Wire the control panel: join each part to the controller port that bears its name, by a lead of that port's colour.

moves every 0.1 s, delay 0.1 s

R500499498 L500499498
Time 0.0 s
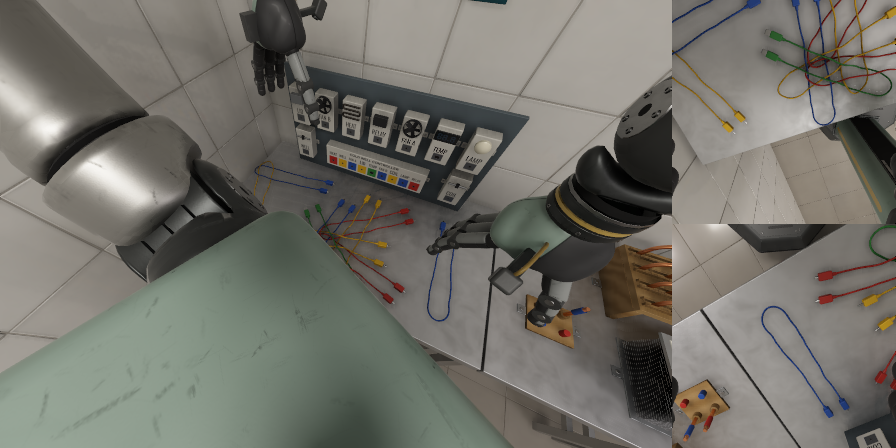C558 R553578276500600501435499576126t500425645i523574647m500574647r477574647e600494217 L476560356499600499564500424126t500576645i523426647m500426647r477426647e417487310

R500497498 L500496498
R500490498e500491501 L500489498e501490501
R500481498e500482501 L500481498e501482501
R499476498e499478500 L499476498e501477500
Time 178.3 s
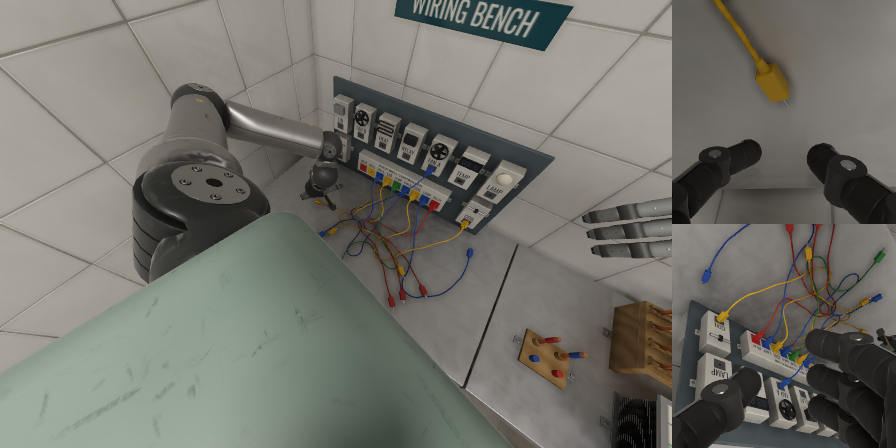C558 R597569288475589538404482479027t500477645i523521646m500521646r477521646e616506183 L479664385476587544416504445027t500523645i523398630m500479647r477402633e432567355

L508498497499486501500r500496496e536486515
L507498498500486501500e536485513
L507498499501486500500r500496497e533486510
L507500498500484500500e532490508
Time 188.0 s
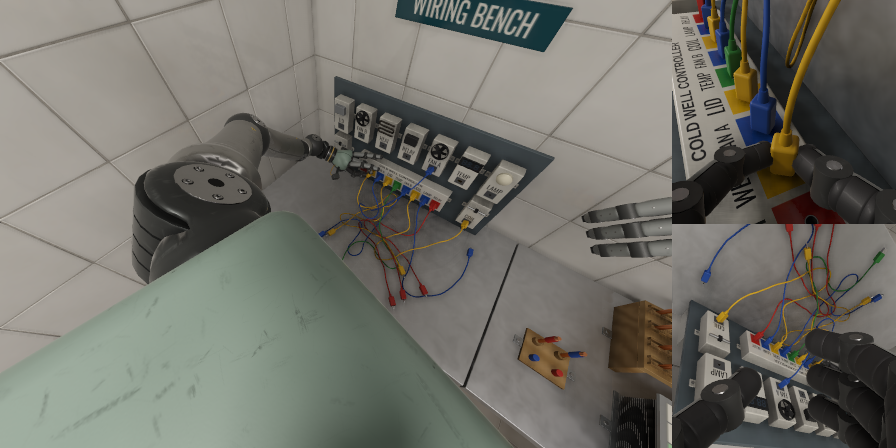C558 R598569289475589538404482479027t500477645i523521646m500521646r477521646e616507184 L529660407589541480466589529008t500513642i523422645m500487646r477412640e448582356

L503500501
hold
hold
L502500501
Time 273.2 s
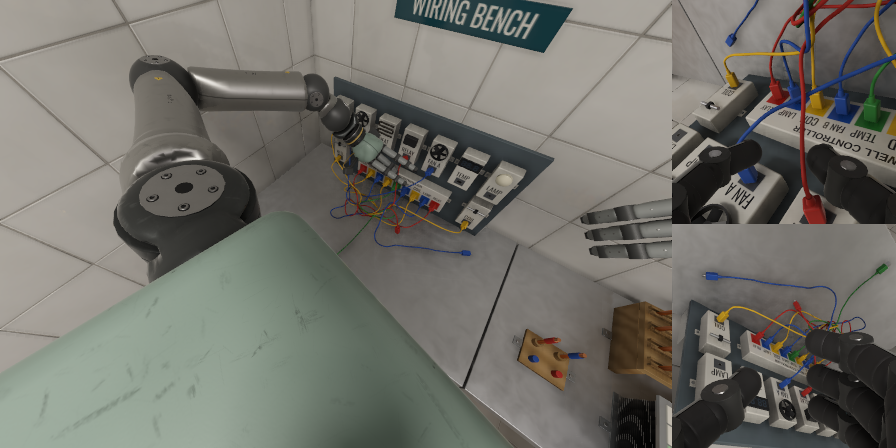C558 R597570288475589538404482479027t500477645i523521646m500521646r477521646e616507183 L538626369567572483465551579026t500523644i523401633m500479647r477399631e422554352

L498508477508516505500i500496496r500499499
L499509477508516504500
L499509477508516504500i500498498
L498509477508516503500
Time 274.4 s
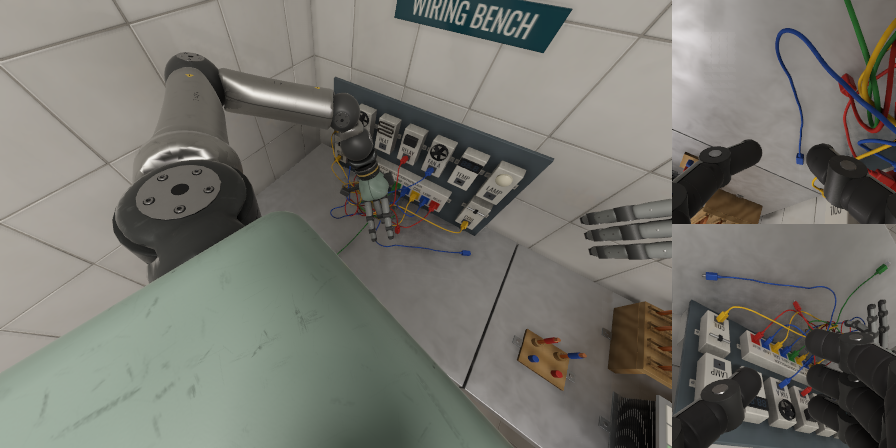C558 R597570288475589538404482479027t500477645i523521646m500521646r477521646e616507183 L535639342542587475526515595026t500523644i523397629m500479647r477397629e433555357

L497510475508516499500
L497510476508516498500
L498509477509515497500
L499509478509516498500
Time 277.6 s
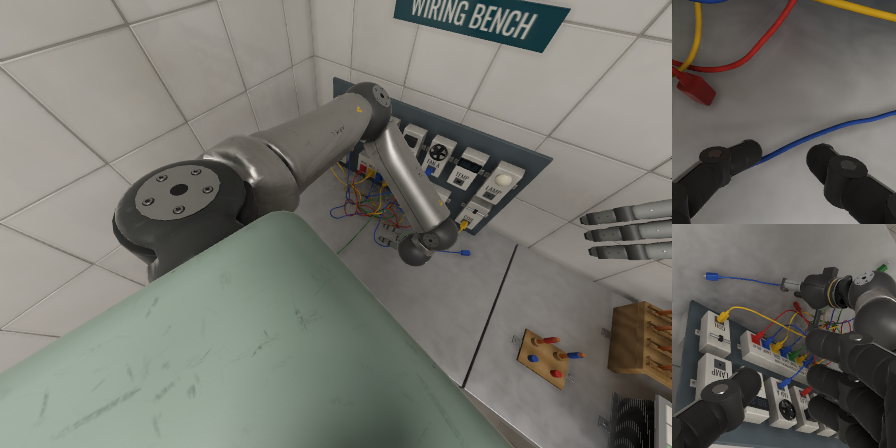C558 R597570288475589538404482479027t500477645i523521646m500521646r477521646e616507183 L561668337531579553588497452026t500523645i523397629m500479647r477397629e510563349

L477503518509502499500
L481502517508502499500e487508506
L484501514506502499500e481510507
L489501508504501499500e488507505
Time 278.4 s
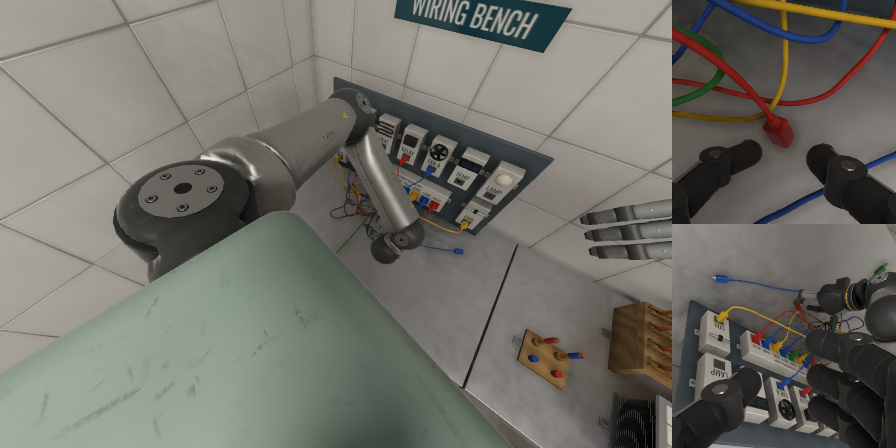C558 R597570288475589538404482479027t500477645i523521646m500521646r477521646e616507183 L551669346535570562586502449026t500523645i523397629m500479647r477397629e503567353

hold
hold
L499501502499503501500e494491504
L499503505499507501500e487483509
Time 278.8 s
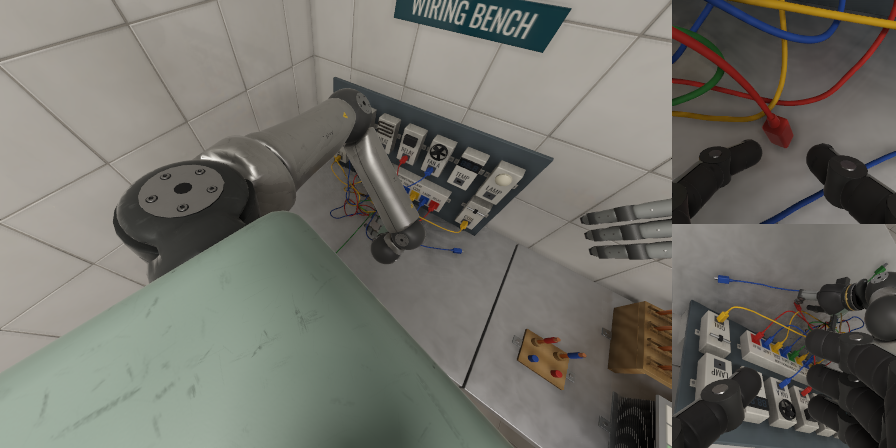C558 R597570288475589538404482479027t500477645i523521646m500521646r477521646e616507183 L551669346535570562586502448026t500523645i523397629m500479647r477397629e502566353

L499504508499510501500e487475509
L499505510499511502500e493471507
L502505511499508501500e496479504
L505506510499505500500e495492502
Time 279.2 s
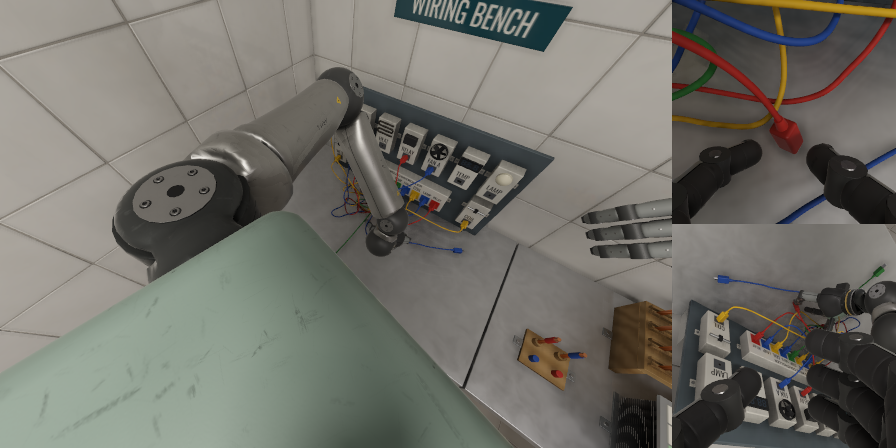C558 R597569288475589538404482479027t500477645i523521646m500521646r477521646e616507183 L550672349541572556579504439026t500523645i523397629m500479647r477397629e499558356

L504504505
hold
L500499499500500500500
hold
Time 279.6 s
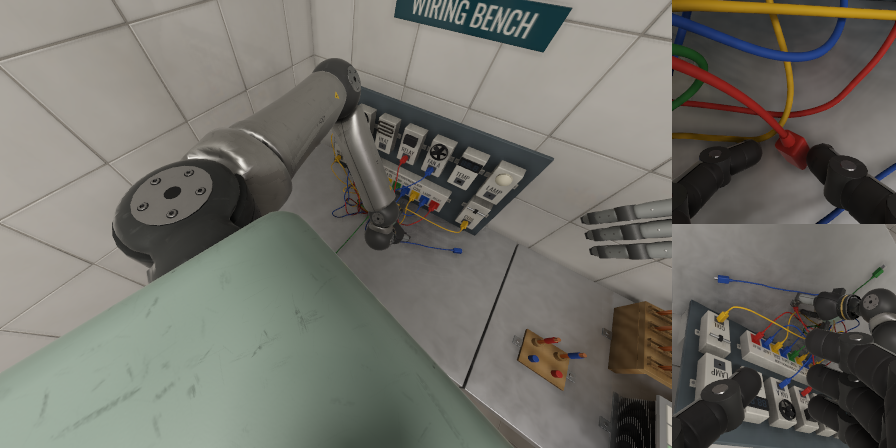C558 R597570288475589538404482479027t500477645i523521646m500521646r477521646e616507183 L552674352543572554576503435026t500523645i523397629m500479647r477397629e497556357

hold
hold
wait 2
L498500500
hold
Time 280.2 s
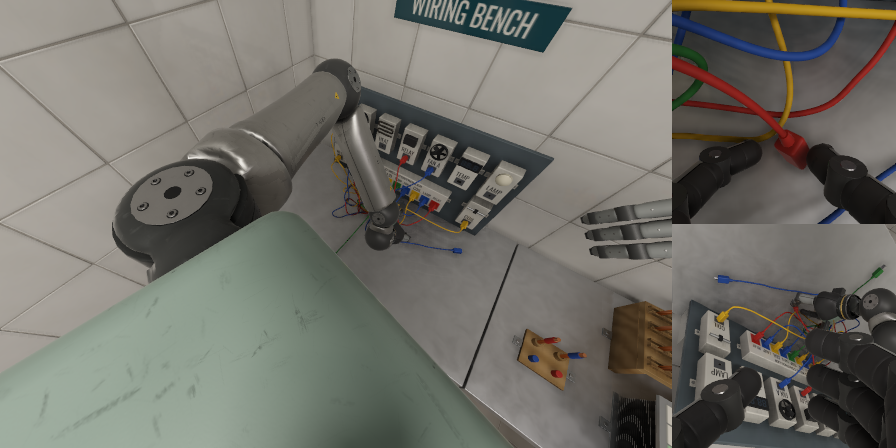C558 R597570288475589538404482479027t500477645i523521646m500521646r477521646e616507183 L552674352543572554576503435026t500523645i523397629m500479647r477397629e497557357

hold
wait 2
L501499500499500500500e498500501
L502499500498500499500e494500503
L503500501497500499500e491501504
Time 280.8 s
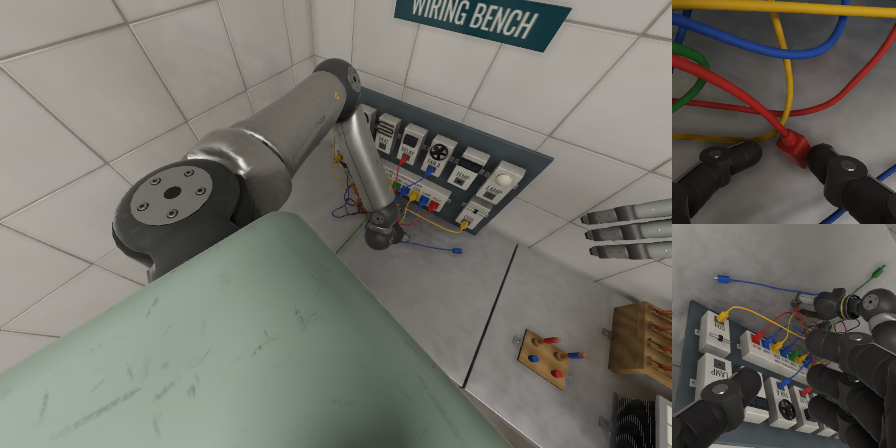C558 R597570288475589538404482479027t500477645i523521646m500521646r477521646e616507183 L552674352543573554576503435026t500523645i523397629m500479647r477397629e497556357

L503500502e492502504
L503500502498500499500e492502504
L503499501497500499500e492500504
Le495500502
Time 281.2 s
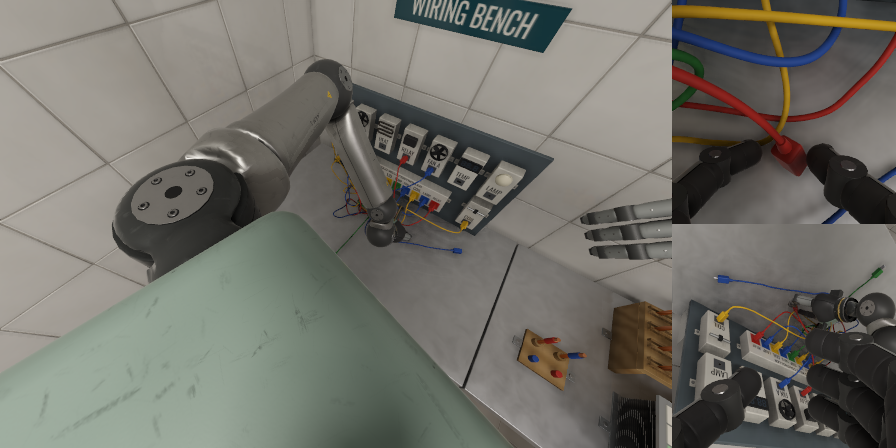C558 R597570288475589538404482479027t500477645i523521646m500521646r477521646e616507183 L554674353543574551576499436026t500523645i523397629m500479647r477397629e492557359

L500499500
hold
hold
L501500499e497505500
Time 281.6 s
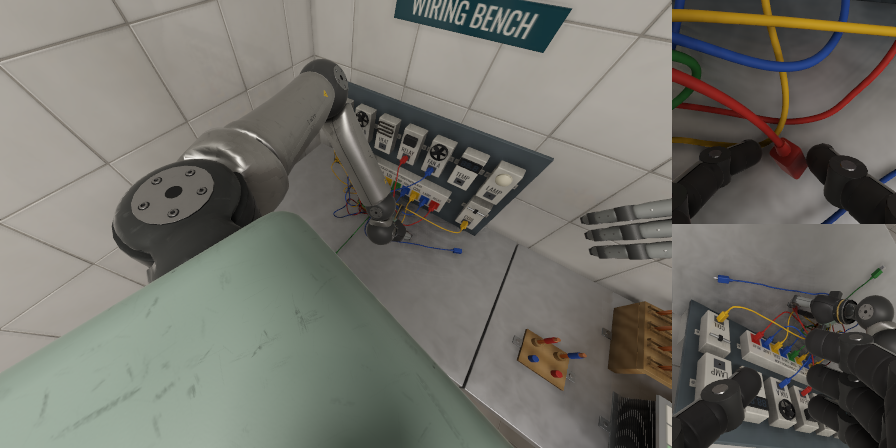C558 R597570288475589538404482479027t500477645i523521646m500521646r477521646e616507183 L554674353543575550576499436026t500523645i523397629m500479647r477397629e491557359

L502501500m500502500e496507500
L501502500t500496501m500505500e495507501
Lm500505500e495506501
Lt500496500m500506500e495505501
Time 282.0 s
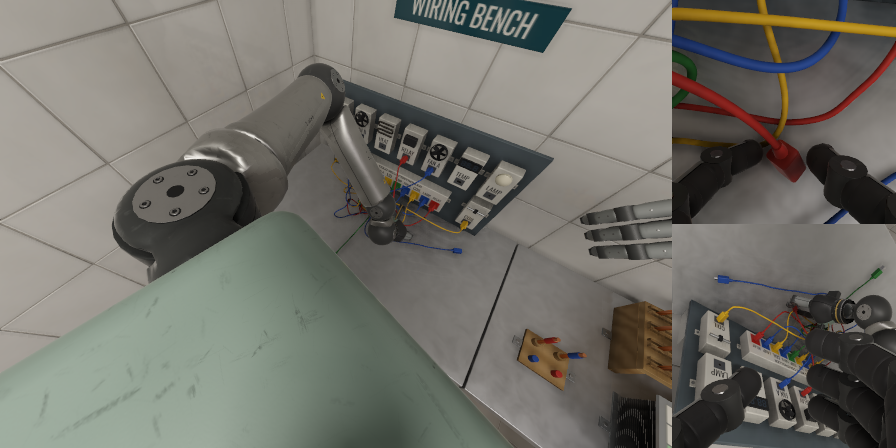C558 R597570288475589538404482479027t500477645i523521646m500521646r477521646e616507183 L555675353543575550576499436024t500523645i523397629m500480647r477397629e489560359

L499499499t500494500m500506500e494505501
L499498500t500499500m500506500e492505501
L499498500t500493498i500501501m500510496e492505501
Lt500481491i500505504m500528485r500504503e493505501
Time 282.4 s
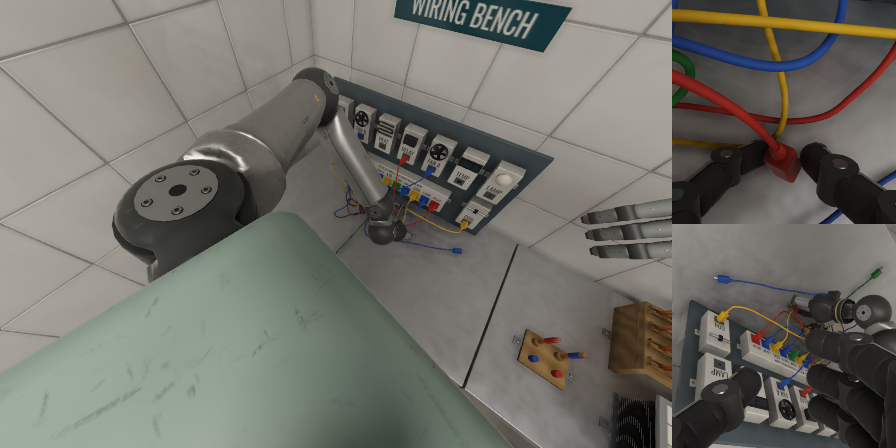C558 R597570288475589538404482479027t500477645i523521646m500521646r477521646e616507183 L555675353543575550576499436016t500519646i523397629m500485648r477397629e485562360

L499499498t500469484i500506505m500542472r500506505e494505501
L500498493t500466481i500506505m500544468r500506505e492510500
L502495487t500467481i500506505m500544468r500506505e490514500
L501493484i500506505m500544467r500506505e489516499
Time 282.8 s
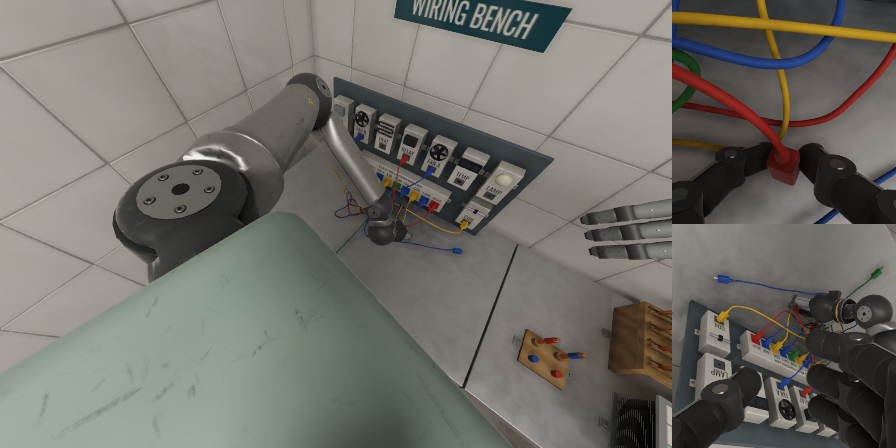C558 R597570288475589538404482479027t500477645i523521646m500521646r477521646e616507183 L555675352544575550576498435010t500516644i523401632m500489645r477402633e483565360

L502492482t500467480i500506505m500545466r500507505e493516498
L503492479i500507505m500545465r500507505e499515497
L505490475t500466479m500546464r500506504
L506488472i500507504r500506503
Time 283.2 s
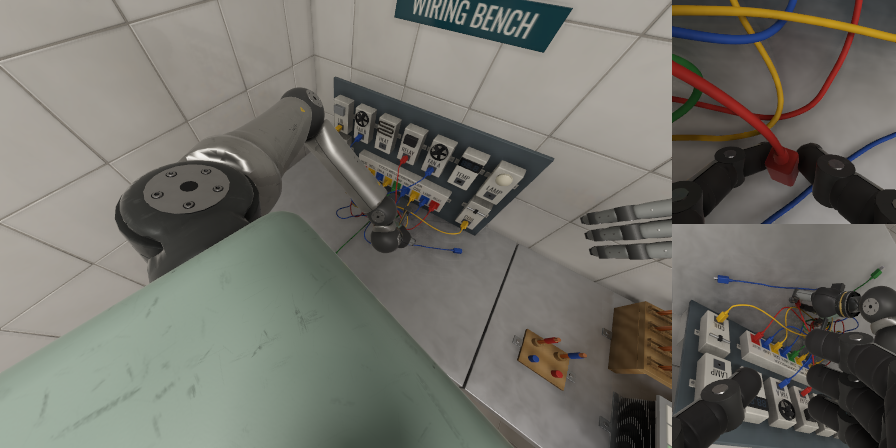C558 R597570288475589538404482479027t500477645i523521646m500521646r477521646e616507183 L556671343544575550576498435009t500516644i523407637m500489645r477410639e480573359

L506488471i500507504
L505489475
L504491480i500507504r500505503
L502495488i500507504r500506503
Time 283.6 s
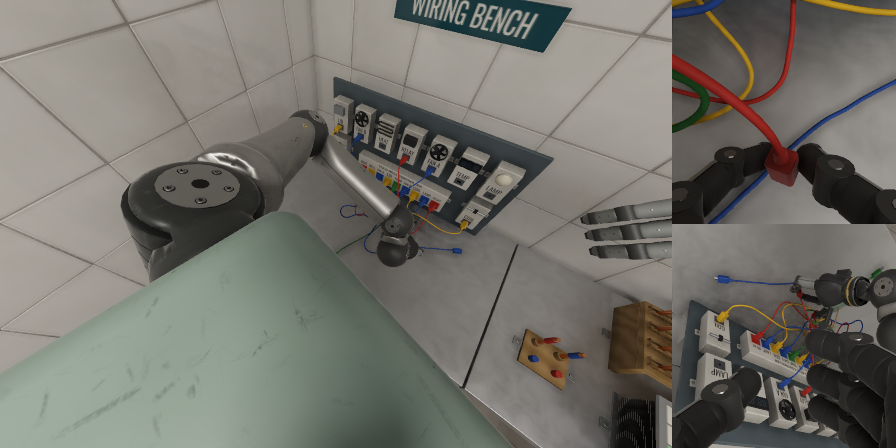C558 R597570288475589538404482479027t500477645i523521646m500521646r477521646e616507183 L559667334544575550576498435009t500516644i523411639m500489645r477415642e481582356

hold
hold
Li500507504r500502501
hold
L500499498500499500500
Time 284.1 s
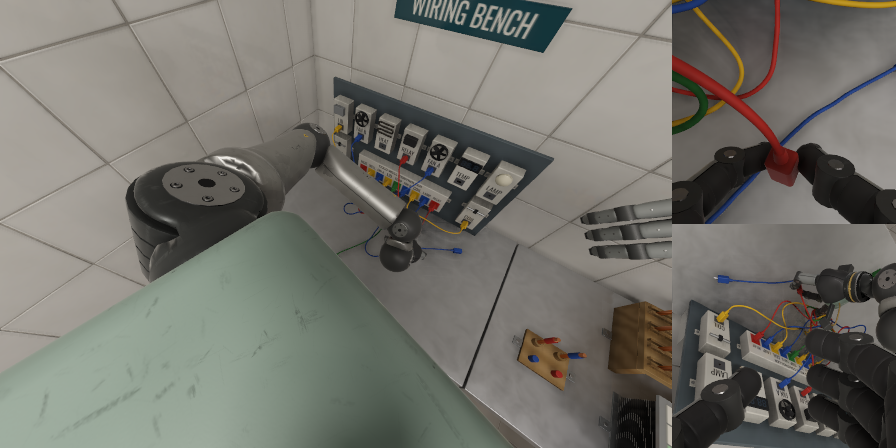C558 R597570288475589538404482479027t500477645i523521646m500521646r477521646e616507183 L559665331544575550576498435009t500516644i523414641m500489645r477421645e482586354

L500499498499497500500i500507504
L501499496499495500500
L505497491498496500500e492543477
L504497493498496500500e476556467
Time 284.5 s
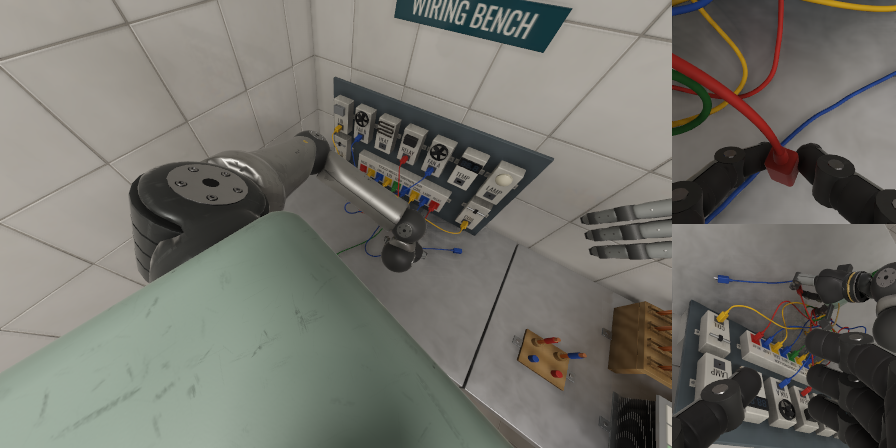C558 R597570288475589538404482479027t500477645i523521646m500521646r477521646e616507183 L560665330542575551579498438009t500516644i523415642m500489645r477422645e481597348

L495500502499494501500i500505502e469556461
L494500503500494501500e476544463
L496499501500494500500e483533465
L498498500499492500500i500506503e488535456
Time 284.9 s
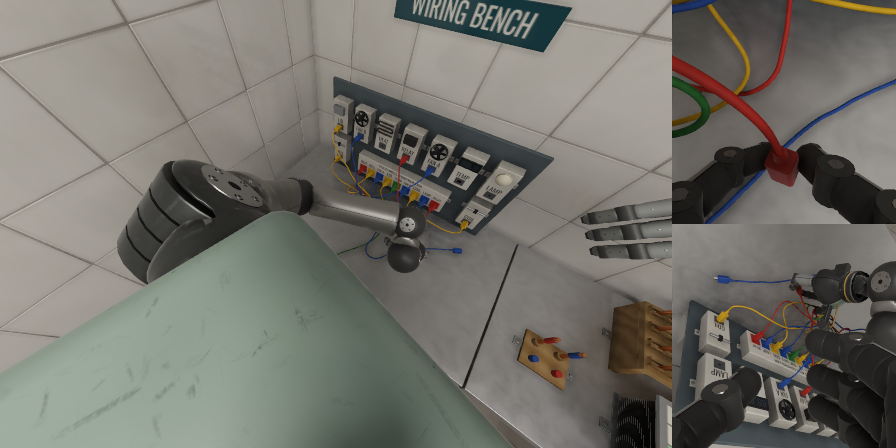C558 R597569288475589538404482479027t500477645i523521646m500521646r477521646e616507183 L560664331537577553583498444009t500516644i523416642m500489645r477422645e470618332

L497497500498488501500e491539443
L496497501497484502500e497532445
L496497501497482502500e503519460
L497496500497482501500e509511472
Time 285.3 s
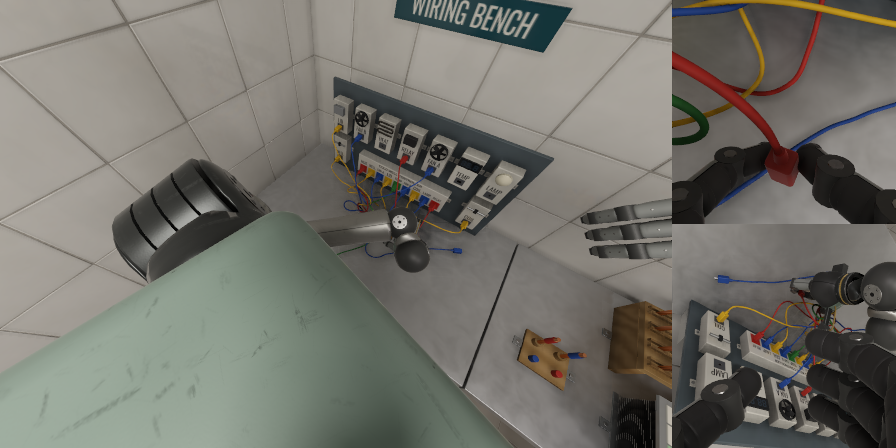C558 R597570288475589538404482479027t500477645i523521646m500521646r477521646e616507184 L559664333525579556592499460009t500516644i523419643m500489645r477422645e468631310

L498497500497483500500e513508476
L498497500496483500500
L498498499496484500500
L498498497497486499500
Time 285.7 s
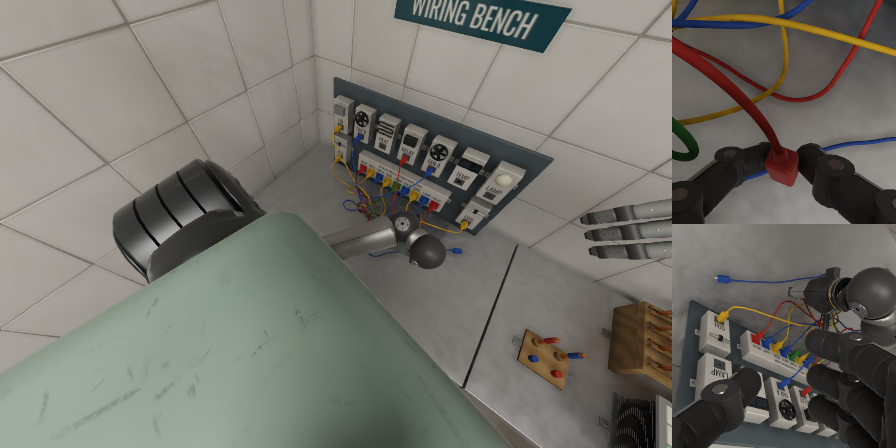C558 R597570288475589538404482479027t500477645i523521646m500521646r477521646e616507183 L558662334512582557598500480009t500516644i523422645m500489645r477422645e472634302

L499499497498489499500
L499500497499492499500
hold
hold
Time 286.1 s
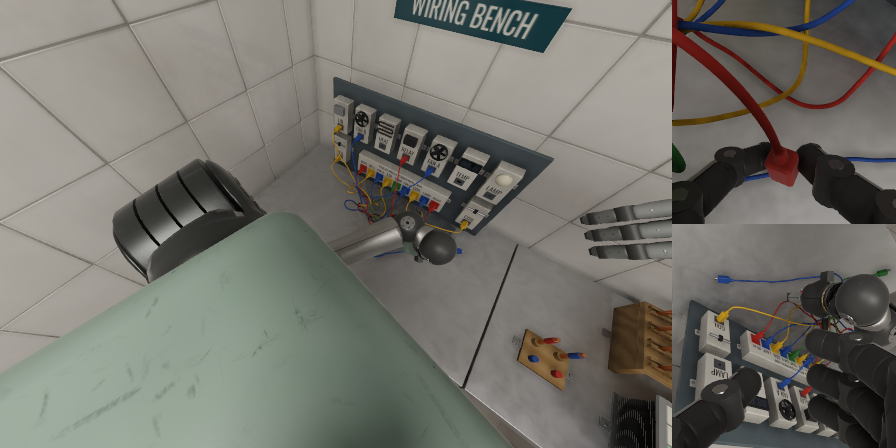C558 R597570288475589538404482479027t500477645i523521646m500521646r477521646e616507183 L557661335504583556600500493009t500516644i523425646m500489645r477422645e476634298

hold
L498500497499500498500
L496499499499503498500
L495498501499505498500
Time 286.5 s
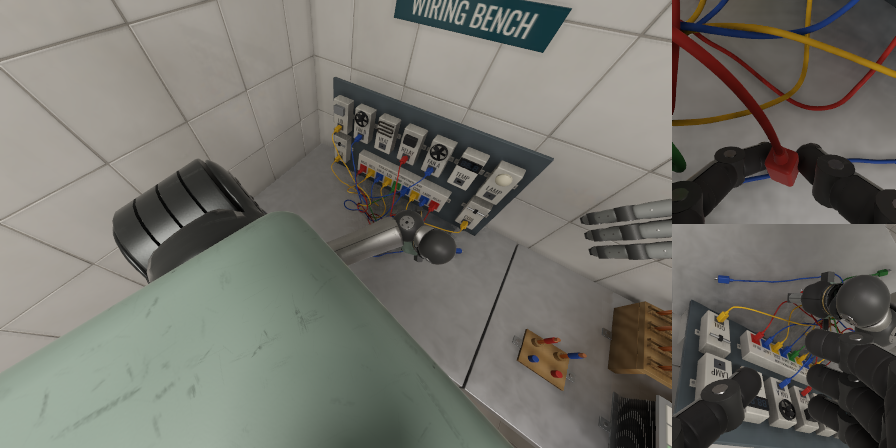C558 R597570288475589538404482479027t500477645i523521646m500521646r477521646e616507183 L557661336505583556599500490009t500516644i523425646m500489645r477422645e475635298

L495497503500506498500
L494496505501507499500
L494496506501508499500
L495496507500509499500
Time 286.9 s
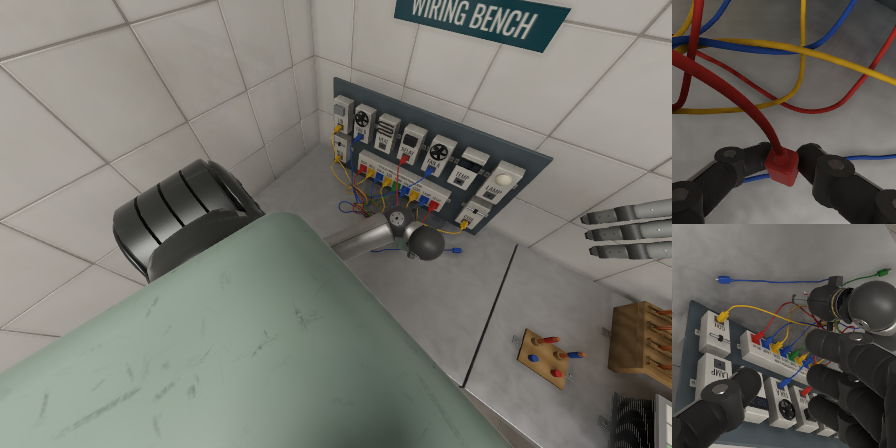C558 R597570288475589538404482479027t500477645i523521646m500521646r477521646e616507184 L555660338512582555598499480009t500516644i523423645m500489645r477422645e471635299

L495496507500508499500
L494496507500508500500
L494495506501509500500
L494496505501509499500
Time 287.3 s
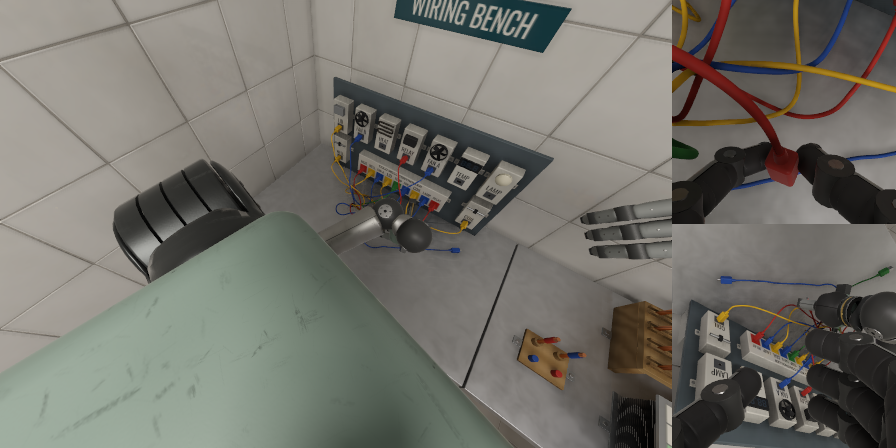C558 R597570288475589538404482479027t500477645i523521646m500521646r477521646e616507184 L553658341520582553594499466009t500516644i523422645m500489645r477422645e465634301

L494496506501509499500
L495496506500508500500
L496496505500506500500
L497498502500503500500
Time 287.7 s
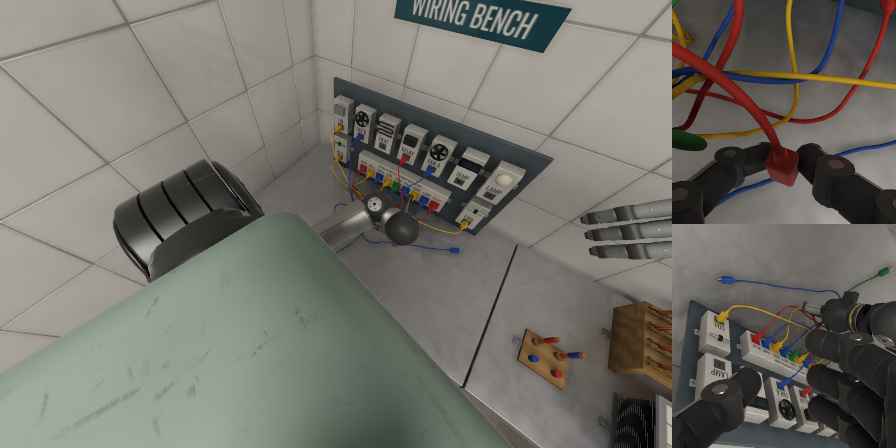C558 R597570288475589538404482479027t500477645i523521646m500521646r477521646e616507184 L551657343527582551589498455009t500516644i523422645m500489645r477422645e461634303

hold
hold
hold
hold
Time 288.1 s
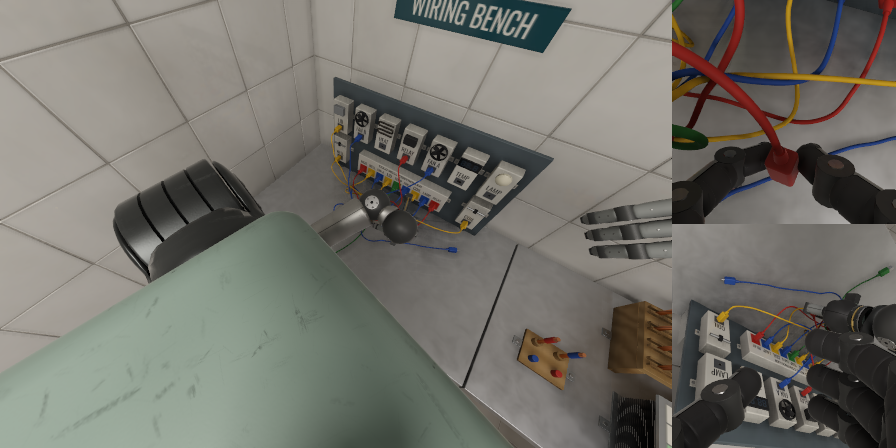C558 R597570288475589538404482479027t500477645i523521646m500521646r477521646e616507184 L551657344527582551589499455009t500516644i523422645m500489645r477422645e461634303

hold
hold
hold
hold
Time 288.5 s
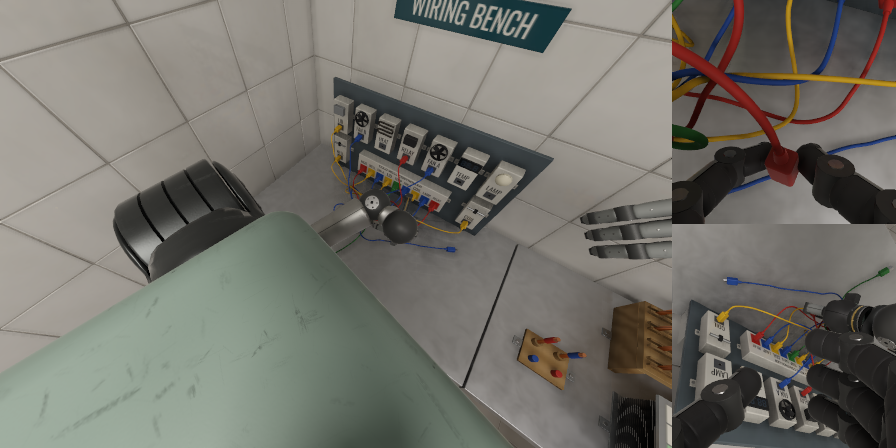C558 R597570288475589538404482479027t500477645i523521646m500521646r477521646e616507184 L551657344527582551589499455009t500516644i523422645m500489645r477422645e461634303

L497495496500501500500
L495492492
L493490489
L492489489
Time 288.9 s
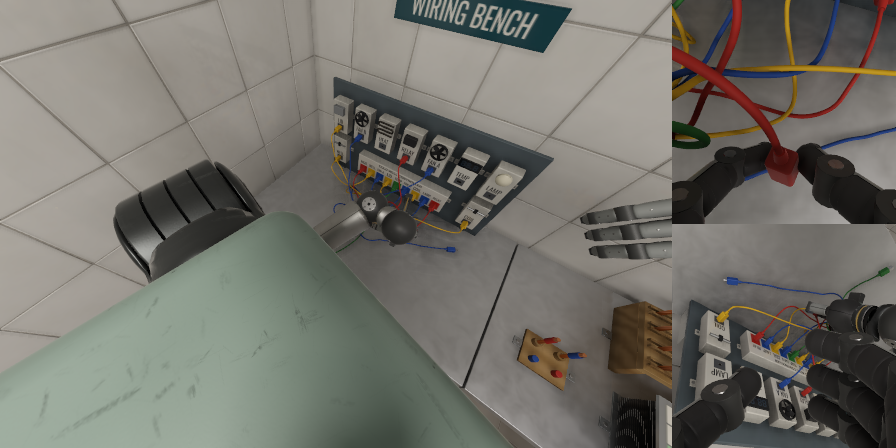C558 R597570288475589538404482479027t500477645i523521646m500521646r477521646e616507184 L549654341528582550589498454009t500516644i523422645m500489645r477422645e461636296

L492489490
L492489490
L493489490e509503476
L494491491e515503472
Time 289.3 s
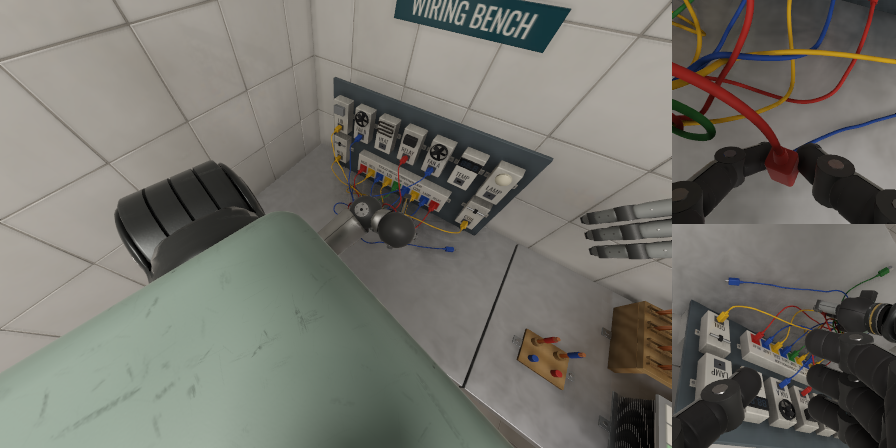C558 R597570288475589538404482479027t500477645i523521646m500521646r477521646e616507184 L547650337528582551589498454009t500516644i523423645m500489645r477422645e463638285

L496494495e513502481
Le506500494
hold
L498500500
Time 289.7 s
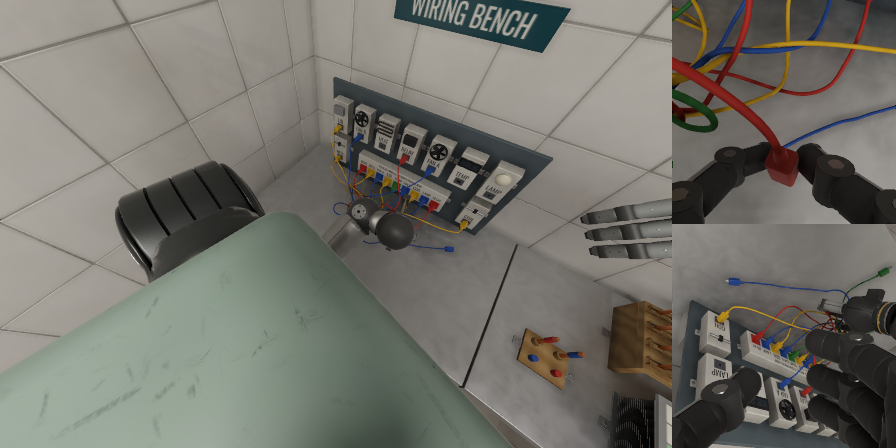C558 R597570288475589538404482479027t500477645i523521646m500521646r477521646e616507184 L546649336528582551589499454009t500516644i523423645m500489645r477422645e466638280

hold
hold
L500495491503498498500e491500513
L501491484506495496500e482498528
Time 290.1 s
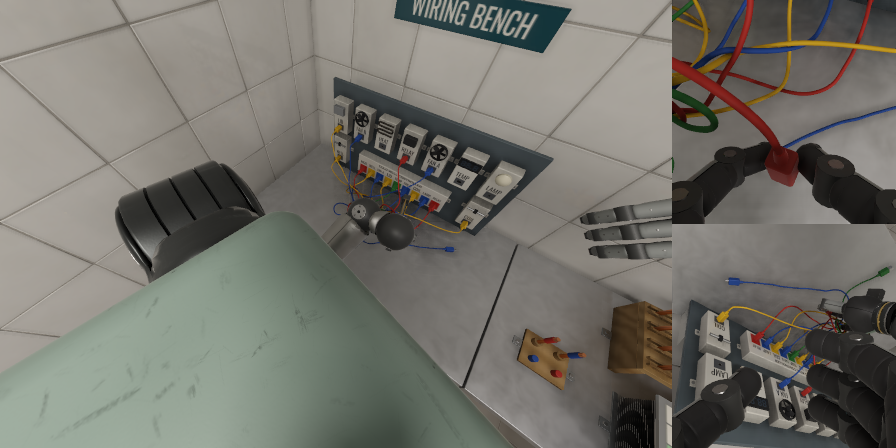C558 R597570288475589538404482479027t500477645i523521646m500521646r477521646e616507184 L546648334528580552589498455009t500516644i523423645m500489645r477422645e464638282

L503488487508492492500e480494546
L506486495508490487500e484487560
L509485500508489482500e491480568
L511484502507488478500e500474570
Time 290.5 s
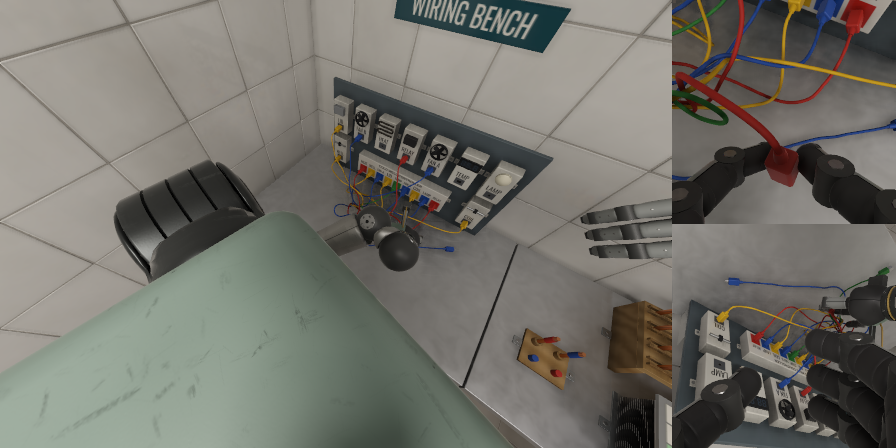C558 R597570288475589538404482479027t500477645i523521646m500521646r477521646e616507184 L549642331533567566593486467009t500516644i523423645m500488645r477422645e457632306

L511484502505489476500e507471563
L509485501504491476500e511471551
L505490500502494485500e509481529
L501496500500498495500e503494509
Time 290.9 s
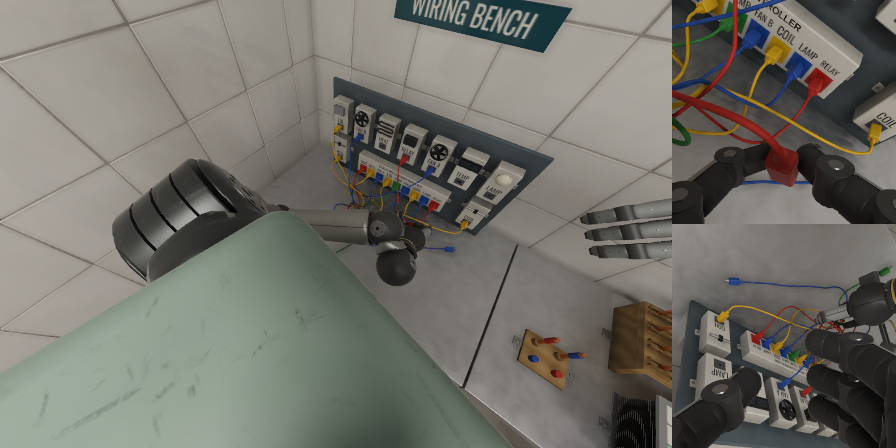C558 R597570288475589538404482479027t500477645i523521646m500521646r477521646e616507184 L553636332542551575589460478009t500516644i523423645m500488645r477422645e460622327

L499499499
hold
L499499499499500499500
L501495499495498490500e500487516
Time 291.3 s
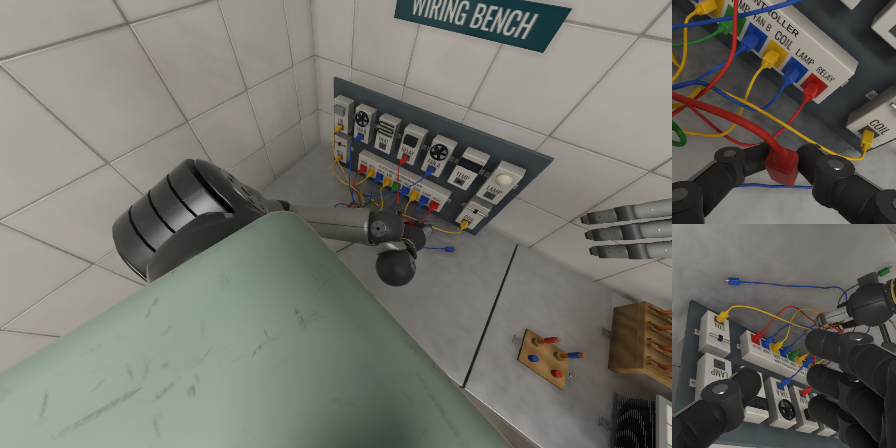C558 R597570288475589538404482479027t500477645i523521646m500521646r477521646e616507184 L553636332543551575588458478009t500516644i523423645m500488645r477422645e460621328

L502491500491496481500e498477528
L500490501485496479500
L497493500480498482500
L495493500477498484500
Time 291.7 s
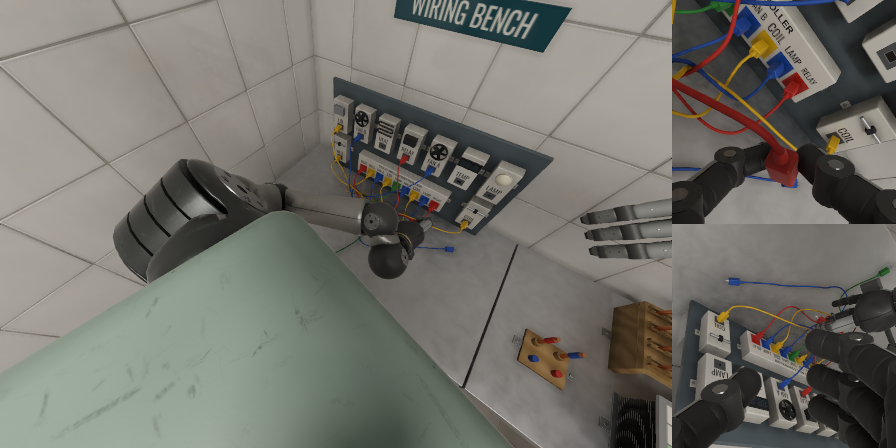C558 R597570288475589538404482479027t500477645i523521646m500521646r477521646e616507184 L553633332553553566573432495009t500516644i523423645m500488645r477422645e456612338

L495493499477498486500
L496493499476497487500e476485507
L497494499476496489500e474503491
L498495498481497493500e494513488
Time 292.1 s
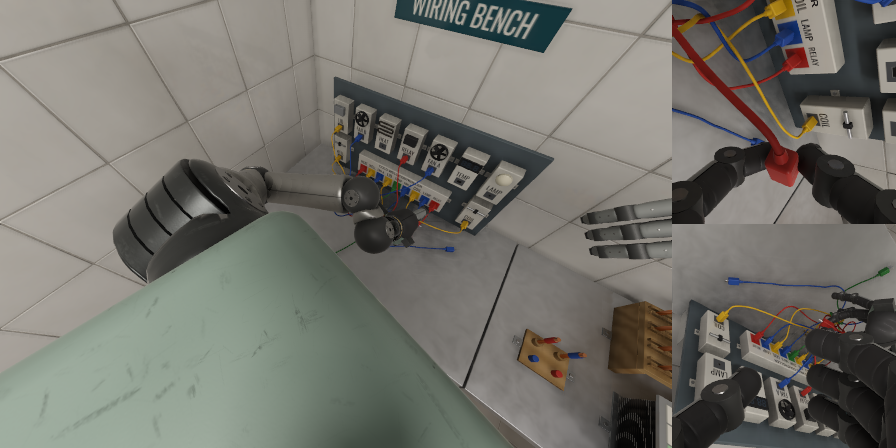C558 R597570288475589538404482479027t500477645i523521646m500521646r477521646e616507183 L552631332562562548559423525009t500516644i523423645m500488645r477422645e445607340

L498496499487498496500e513508496
L499496500489497497500e512499505
L499498500490497498500e499492508
L498496500488497498500e493485512
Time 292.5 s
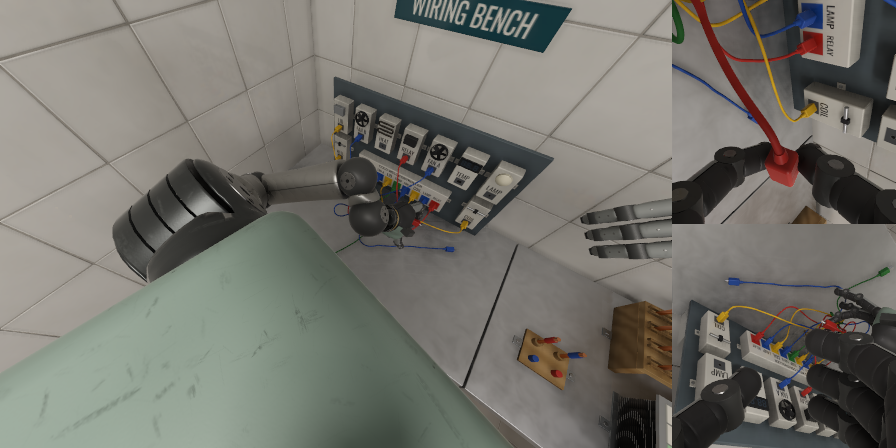C558 R597570288475589538404482479027t500477645i523521646m500521646r477521646e616507184 L551630332564567538553426541009t500516644i523422645m500488645r477422645e447608340

L496495500482495497500e492474519
L496493499477493497500e491466524
L497493500475491499500e493463523
L497492500474490501500e494463521
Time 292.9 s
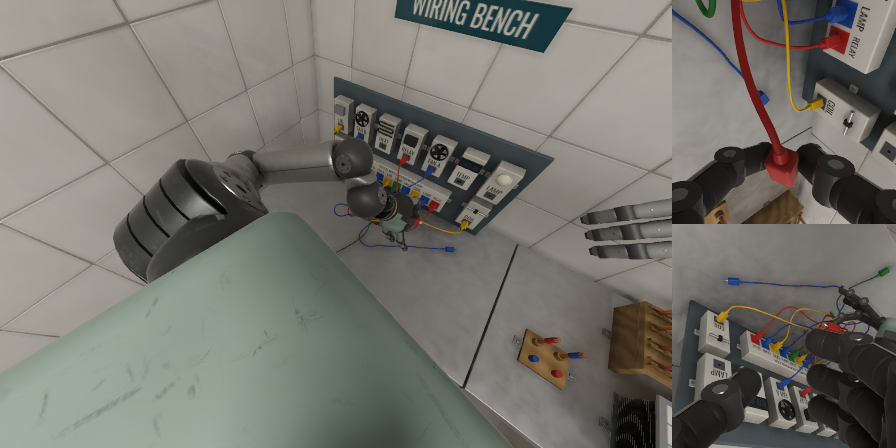C558 R597570288475589538404482479027t500477645i523521646m500521646r477521646e616507184 L550628331563573525547438564009t500516644i523422645m500488645r477422645e444598346

L497493499475490502500e498466516
L497493499476489504500e501471514
L496492500477487506500e506475512
L494493504479485507500e504473511
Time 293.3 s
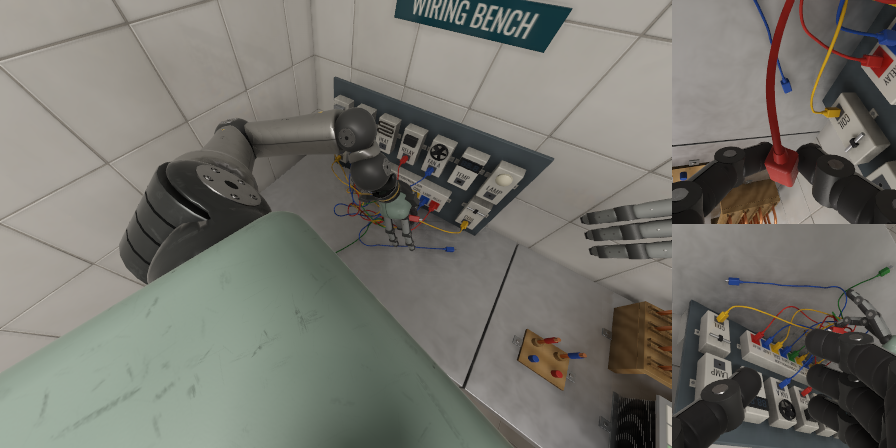C558 R597570288475589538404482479027t500477645i523521646m500521646r477521646e616507183 L549626331557582506535469588009t500516644i523422645m500488645r477422645e442583354

L487494517484481506500e489467509
L480494533488477504500e478469502
L473495546492474501500e467473495
L470496553496473500500
